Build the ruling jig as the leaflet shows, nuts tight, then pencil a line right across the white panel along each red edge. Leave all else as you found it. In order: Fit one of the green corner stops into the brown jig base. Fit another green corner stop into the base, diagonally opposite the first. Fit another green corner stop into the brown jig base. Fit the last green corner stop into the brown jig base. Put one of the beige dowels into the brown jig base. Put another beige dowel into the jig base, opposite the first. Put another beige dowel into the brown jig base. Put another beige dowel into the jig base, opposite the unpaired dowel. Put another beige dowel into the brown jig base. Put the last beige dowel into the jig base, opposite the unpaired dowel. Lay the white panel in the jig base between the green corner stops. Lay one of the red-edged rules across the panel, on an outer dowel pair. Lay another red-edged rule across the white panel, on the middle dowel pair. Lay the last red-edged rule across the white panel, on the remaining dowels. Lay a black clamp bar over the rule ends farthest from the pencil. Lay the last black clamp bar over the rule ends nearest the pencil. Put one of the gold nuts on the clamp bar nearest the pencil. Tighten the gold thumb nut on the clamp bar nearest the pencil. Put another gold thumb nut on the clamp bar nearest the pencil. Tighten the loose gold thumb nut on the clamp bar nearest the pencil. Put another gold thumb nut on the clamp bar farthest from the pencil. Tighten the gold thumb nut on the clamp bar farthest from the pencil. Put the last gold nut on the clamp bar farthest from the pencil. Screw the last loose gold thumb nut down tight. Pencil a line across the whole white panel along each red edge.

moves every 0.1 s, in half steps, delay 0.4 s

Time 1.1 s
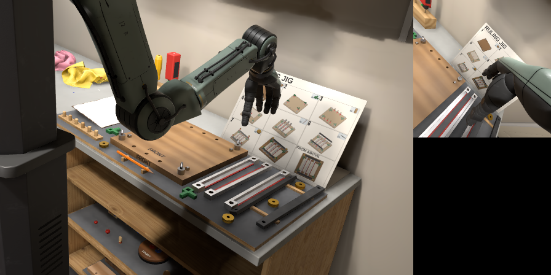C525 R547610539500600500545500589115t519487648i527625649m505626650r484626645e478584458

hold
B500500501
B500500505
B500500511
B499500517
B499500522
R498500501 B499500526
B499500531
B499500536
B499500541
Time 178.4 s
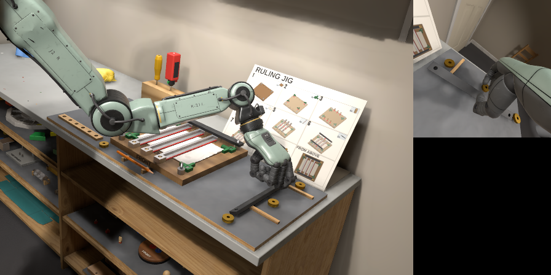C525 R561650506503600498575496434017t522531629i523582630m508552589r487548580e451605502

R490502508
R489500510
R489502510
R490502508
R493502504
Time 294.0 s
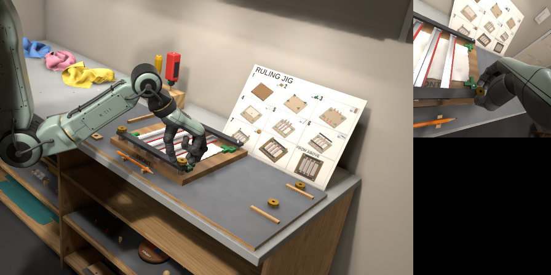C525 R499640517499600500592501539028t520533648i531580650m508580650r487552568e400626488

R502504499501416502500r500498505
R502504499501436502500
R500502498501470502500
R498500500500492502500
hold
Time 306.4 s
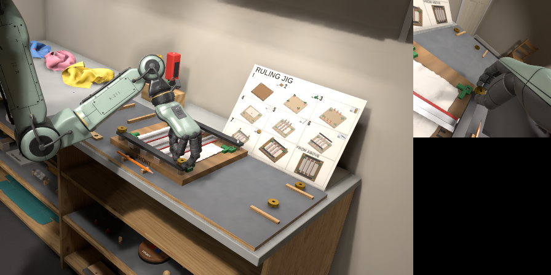C525 R499641518500600501576501435021t520536648i531576650m508577650r487552567e408625495

hold
hold
Rt500510498i499492498
R498498500500496500500t500506499i499496499m500496499
R498498500500490500500t500501500i500499500m500499500
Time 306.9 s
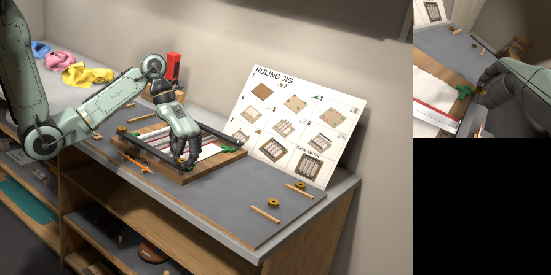C525 R499641518500600501574501433021t520536648i531576650m508577650r487552567e408624496

R498498500501478502500t500499500i500501500m500501500
R498496500501462502500
R500496500500446500500t500499500i500501500m500501500
R500496500500432500500t500499500m500501500
R498496500500426500500t500497499i500502499m500503499
R498498500502424499500i499502499
R500500500502426499500t500499500m500502500
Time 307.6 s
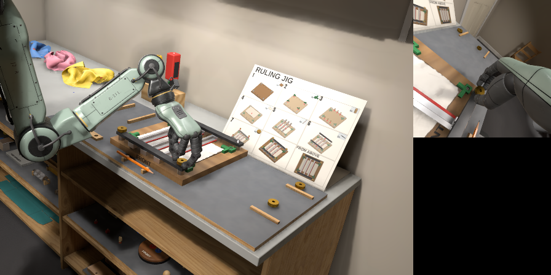C525 R499640517498600501584502446024t520535649i531579651m508578650r487552567e406625494

R500500498502428499500i500501500r500499503
R500498498502428500500t499500500r500498506
R500498498500426500500t499499500m500499500r500499506
R500500500500426500500r500499507
R502502500502424500500r500499506
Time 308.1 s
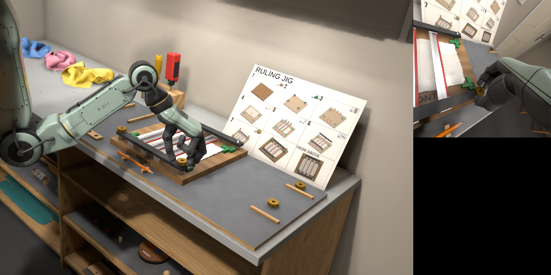C525 R498640517498600500600502504030t520532648i531581650m508581649r487552567e400626488

R502504499502420500500r500498505
R502504499502416500500
R500502498501420502500r500499502
R500502498500448502500
hold
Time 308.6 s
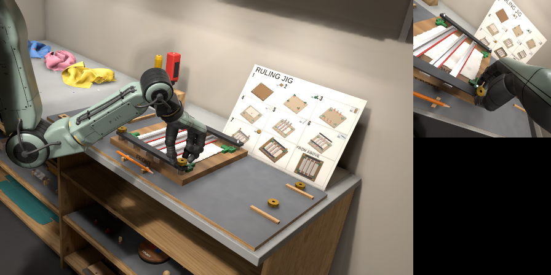C525 R498640517499600498569502573030t520532648i531581650m508581650r487550576e408625487

hold
hold
R502498500502504500500m500498500
R502500500502506500500t500504500i500496500m500495500
R500500502500512500500m500495500
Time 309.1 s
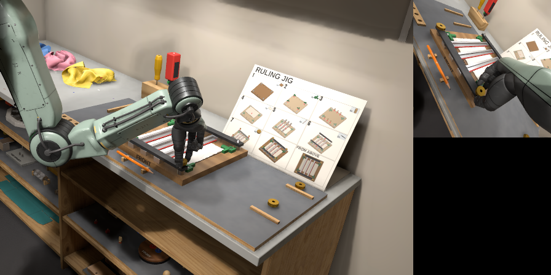C525 R499641517500600498521502598030t520532648i531581650m508581650r487548580e421622486

R500500502500518500500i500496500m500496500
R498500500500532500500t500499500i500501500m500499499
R498500500500546500500t501505499i499499500m500497499r500500499
R498500501500562500500t502510498i499497499m500495498r500500496
R498500500500576500500t502512497i499495498m500493497
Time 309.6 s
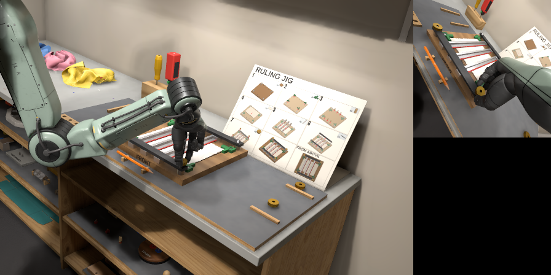C525 R499641517500600499524501597026t520533648i531579650m508578650r487548580e420622486

R498500500498580500500i500496499r500500496
R500500502498576500500t502511497i500495499m499492497r500500497
R500500502499574498500r500500497
R498500501500572498500r500500497
R498498501500570498500r500501497
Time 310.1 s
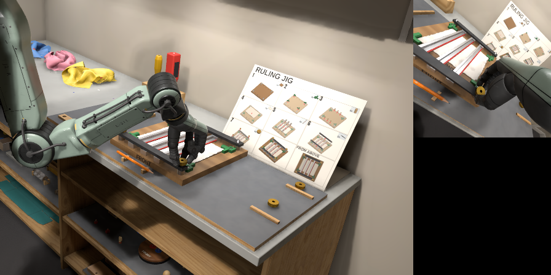C525 R499641517498600500569501573022t519536648i530577649m508577650r487548577e408625487

R500500502498570500500
R500500502498574500500r500501497
R500498502500576500500
R500500502500578502500
R500500502498580501500r500502498
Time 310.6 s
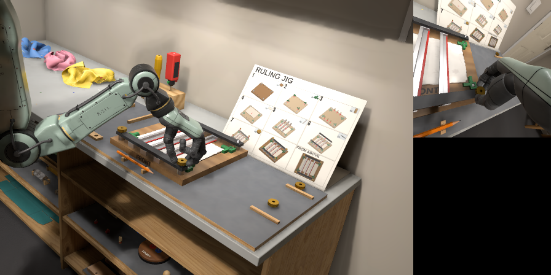C525 R499641517499600501599501512021t519536648i531576650m507577650r487549572e399626488

R500498502498560501500
R500498502498528501500
hold
R498498500500500500500
hold
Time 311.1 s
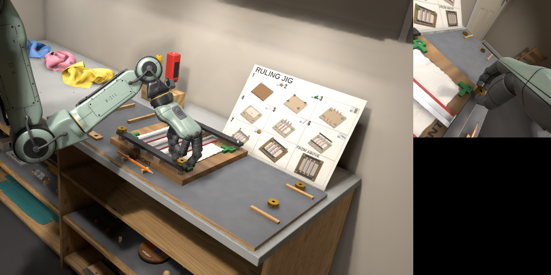C525 R499641518499600502582501443021t519536648i531576650m507577650r487550568e406625494

Rt502510498
R500498502500496502500t501505499i499497499m500497499
R500498500500490500500t499500500i500501500m500501500
R498498500500478500500t500499500
R498496500500462500500i500501500m500501500
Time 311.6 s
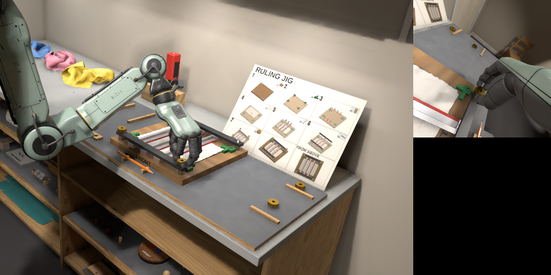C525 R499641518500600501575501433021t520536648i531576650m507577650r487552567e408625496

R500496500500444500500t500499500
R500496500502430500500t500498500i500501500m500501500
R498498500502426500500m500502500
R498498500500426498500
R500500500500426498500
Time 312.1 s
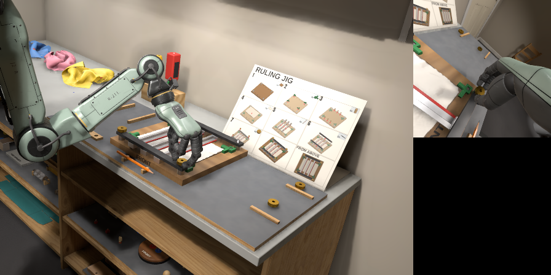C525 R499640518499600501585501447025t520535648i531579650m507579650r487552567e406625493

R500500498502428500500i500501500r500499502
R500500498502428500500t500499500r500499506
R500500498502428500500m501500500r500499506
R500502498500426500500r500499507
R500502498500422500500t500499500r500499506
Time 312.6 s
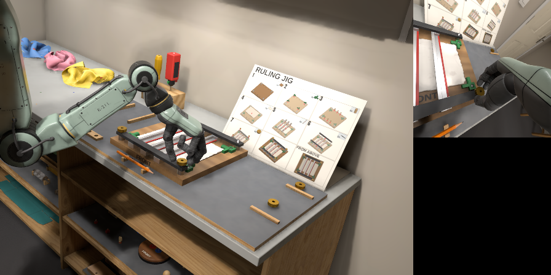C525 R498640518499600499599502513028t520533648i531580650m507581650r487552567e399626488

R500504500501420502500r500498505
R500504498501418502500r500499503
R500504498500424502500
R500502498500454502500r500500501
R500500500
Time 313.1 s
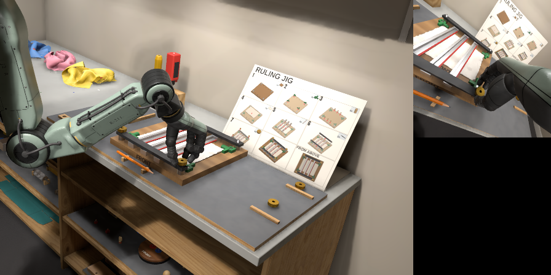C525 R499640517500600499566501575029t519532648i531580650m508581650r487549576e408625487

hold
hold
R500500502500504500500t500501500i499498500m500497499
R500500502500508500500t500504501i499495500m500494500
R500500500500512500500
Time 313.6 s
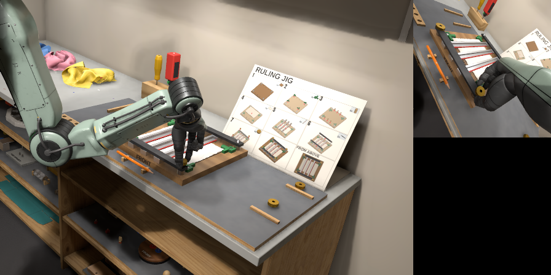C525 R499641517500600499521501598030t519532648i531580650m508581650r487548580e421622486

R498500500500518500500t500504500i500496500
R498500500500532500500i500499500m500498499
R500502500500546500500t501507498i500498499m499496498r500500497
R500502500500562500500t502512496i499496498m499493496r500500496
R498500501500574500500
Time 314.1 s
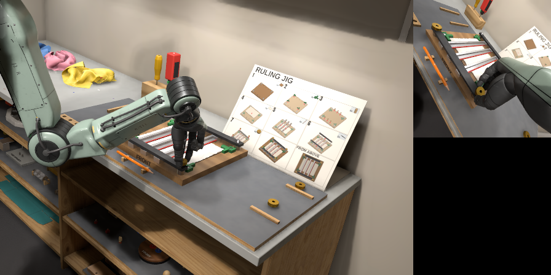C525 R499641517500600499526501596024t519534649i530577650m508577650r487548580e420622486

R498500501500578500500t502512497i499494499m500492498r500500496
R498500501500578498500
R498498501499574498500m500492498r500500497
R498500501498572500500r500501497
R498500501500570500500
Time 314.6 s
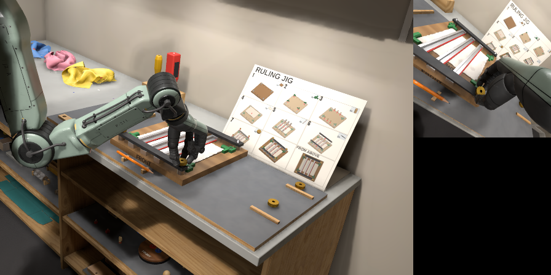C525 R499641517498600499569502573021t519536648i530576649m508577649r487548576e408625487

R498500501500570500500r500501497
R498500501498572500500
R500500502498574500500r500501497
R500500502500578502500
R500500502500580502500
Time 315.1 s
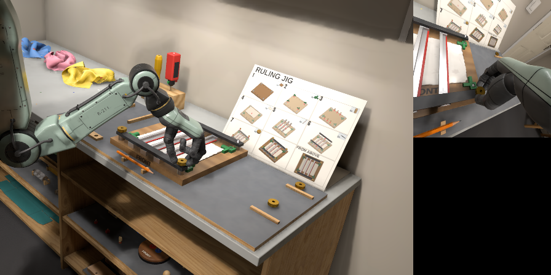C525 R499641517499600501599501511021t519536648i531576650m508577650r487549571e399626488

R498500501498560501500i499493498r500501499
R498498501498528501500
hold
hold
R498500501500494502500t501508498i499495498m500494497
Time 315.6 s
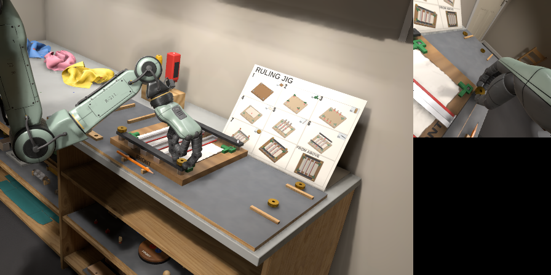C525 R499641518500600502582501443021t519536648i531576650m508577650r487550568e406625494

R498500501500484502500t500502500i500499500m500498500
R498498501500470500500t500499500i500501500m500501500
R498496501502454500500
R498496501501438502500t499499500m500501500
R500496500500426500500i500500499
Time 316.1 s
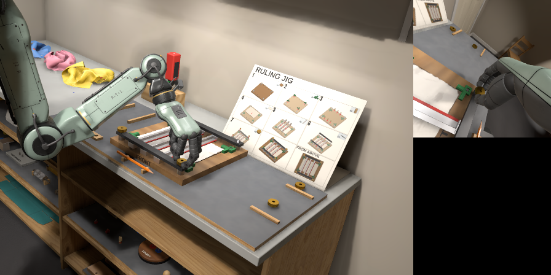C525 R499641518500600501575501434021t520536648i531576650m508577650r487551567e408625496

R500496500500424500500t500496500i500502500m500503500
R498498500500426500500t500497500i500503500m500503499
R498500500502426500500t500498500
R500502498502426499500r500498505
R500500498502428499500r500499506
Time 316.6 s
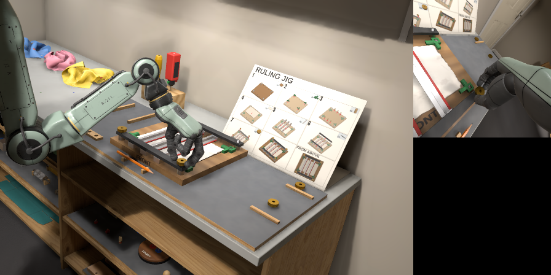C525 R499640518498600500597502476025t520534649i531578650m508579651r487551567e401626490

R500500498500428500500m500499500r500497508
R500502498500424500500r500499507
R502502500502420500500r500499506
R502502499501418502500
R500504498500416502500
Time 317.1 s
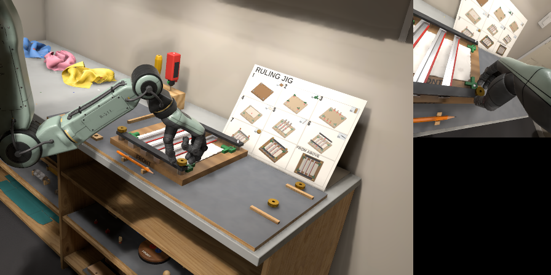C525 R498640517499600500592501538031t519532649i531581650m508582650r487550570e401626487

R500502498500434502500
R500500500500468502500
R500500500
hold
hold
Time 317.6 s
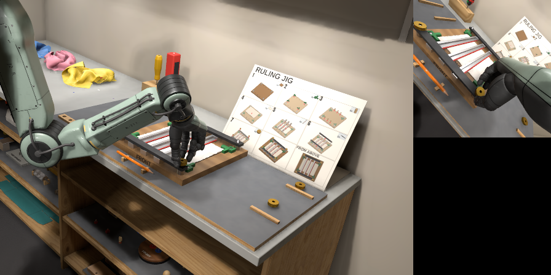C525 R499641517500600499534501594030t519532649i531581650m508581650r487548579e417623486

R502500500502504500500t500503500i500496500m500496500
R502500500500508500500t500505500i500494500m500495500
R500500500500512500500m500495500
R498500500500518500500t500502499i500499499m500499499
R498500500500532500500t501507498i499498499m500498498r500500498
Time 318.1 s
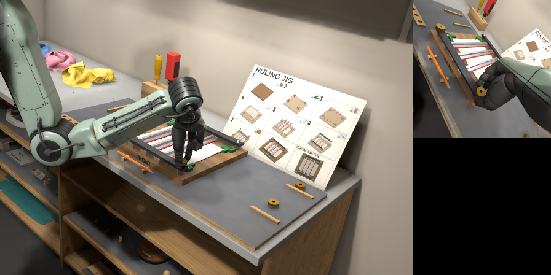C525 R499641517500600499521502598030t519532649i531581650m508581650r487548579e421622486

R498500500500546500500t502511497i499496498m500495497r500500496
R500500500500562500500t502511497i499495499m500494498
R500500502500574500500t502511497r500500496
R498500501499578498500i499495499r500500497
R498500501499578498500r500500497
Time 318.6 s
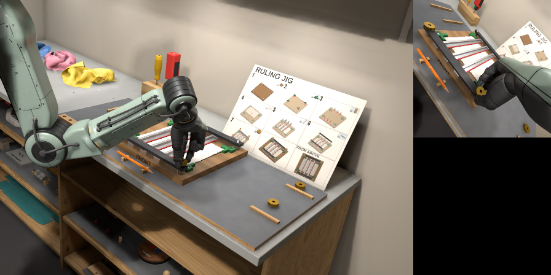C525 R499641517499600499537501593024t519534648i531577650m508578650r487548579e417623486

R500500502500574498500t502510498r500501497
R500500502500572500500m500494498r500501497
R500500502498570500500
R500500502498570500500r500501497
R500500502498572500500
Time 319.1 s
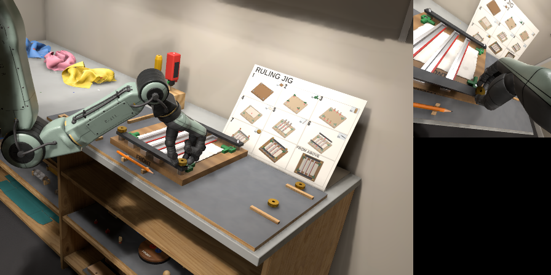C525 R499641517498600500587501550021t519536648i531576650m508577649r487548573e402626487

R500500502498576500500
R500500502500578500500r500502499
R500500502500580500500
R500498502498560501500
R500498502498528501500
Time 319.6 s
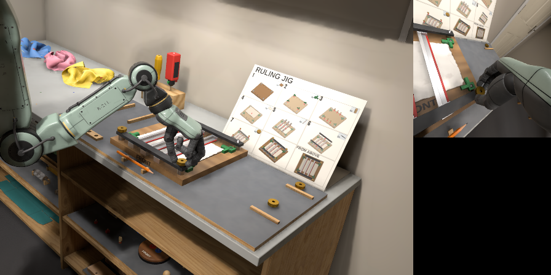C525 R499641517499600501599501484021t519536648i531576650m508577649r487550568e400626489

hold
hold
R500500500500494502500t502507499i499496499m499496499
R500500500500486500500t500502500i500499500m500499500
R498498500500470500500t499500500i500501500m500501500
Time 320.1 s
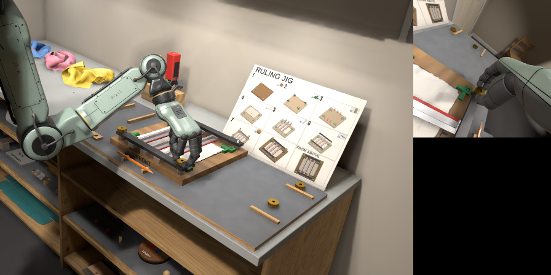C525 R499641518500600501575501434021t519536648i531576650m508577650r487552567e408625496

R498496500500454500500t500500499
R500496500500438500500t500499500i500501500m500501500
R498496500500428500500t500499500m500501500
R498496500502426500500t500498500i500502500m500502500
R500498498502426500500
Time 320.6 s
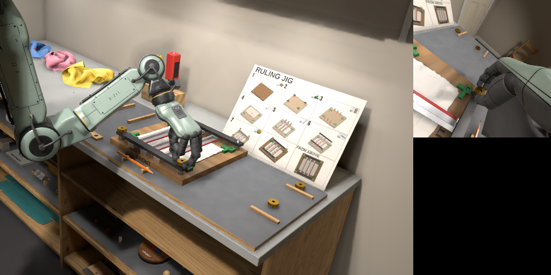C525 R499641518499600501582501443023t519535649i531577650m508578650r487552567e406625494

R500502498502428500500
R500502498502428499500t500499500i500501500r500498504
R500500498500428498500t500499500r500497507
R499500498500428500500r500497508
R500502500501426502500r500499507
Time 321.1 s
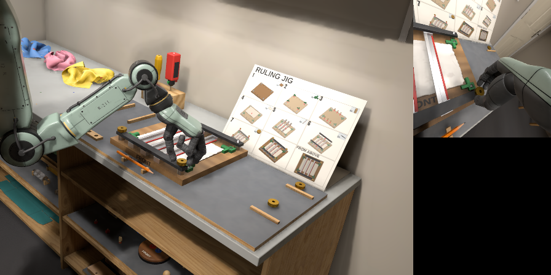C525 R499640518498600500600502505028t519533648i531580650m508581650r487552567e400626488

R502502500501420502500r500499505
R502502499500418502500
R500504498500418502500r500500502
R500502498501436502500
R500500498501468502500
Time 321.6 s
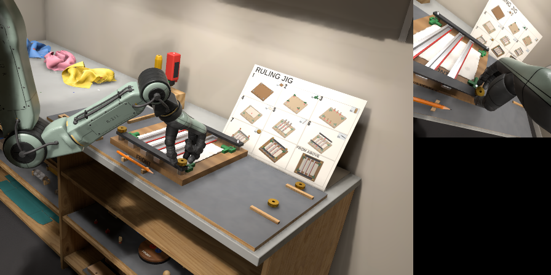C525 R499640517499600499573501568030t519532648i531581650m508581650r487549576e406625487

R500500500
hold
hold
R500500500500504500500t501502501i500496500m500496500
R500500500500508500500t501504501i500494500m500495500
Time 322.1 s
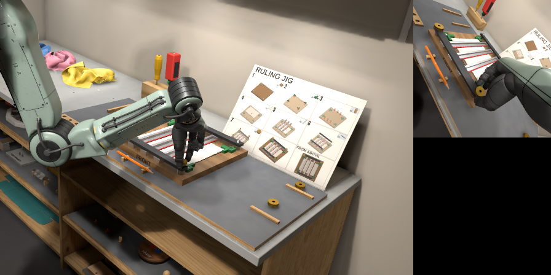C525 R499641517500600499521501598030t519532648i531581650m508581650r487549580e421622486

R498500501500512500500t500505500m500495500
R498500501500518500500t500503499i500499499m500499499
R498502500500532500500t501507498i499498499m500497498r500500498
R498500500500546500500t502512497i499496499m500495498r500500496
R498500501500562500500t502512497i499494499m500494498
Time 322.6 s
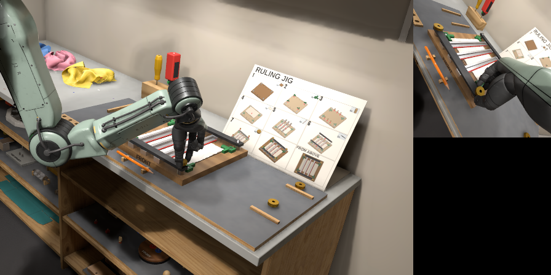C525 R499641517499600499524501597025t519533649i531578650m508578650r487549580e421622486

R498500501498574500500t502512497m500493498r500500496
R500500502498578500500t503512497i499494498r500500497
R500500502500578498500r500500497
R498500501500574498500r500501497
R498500501498572500500
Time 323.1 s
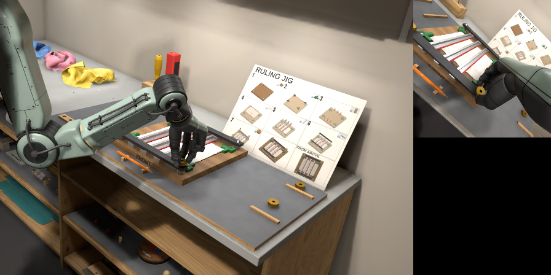C525 R499641517498600499557501582022t519535648i531576650m508577650r487549576e411625486

R498500501498572500500r500501497
R498500501498570500500
R498500501500572500500r500501497
R500500502500576500500
R500500502498578500500
